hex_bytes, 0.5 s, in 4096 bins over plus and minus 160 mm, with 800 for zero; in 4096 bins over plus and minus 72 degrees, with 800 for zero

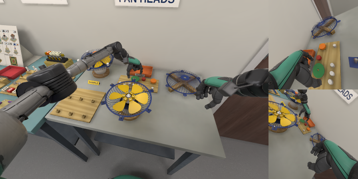R 259 340 266, 0 100 0, -21 0 98, 30, tips 15 24 125, 21 69 126, 4 70 126, -12 70 122, -27 72 109. L -2 452 576, 2 100 -1, -90 1 -44, 49, tips 15 -3 125, 15 -90 126, 7 -43 74, -10 -40 66, -21 -39 60. Base. Head 13 42. Camera 512, -1 72 70, 100 2 0

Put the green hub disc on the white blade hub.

800800800800800800AFD8008008008008008008008008008008008008008008007E97F18778048037EC7E2800800800800800800800800800800800800800800800800800800800800
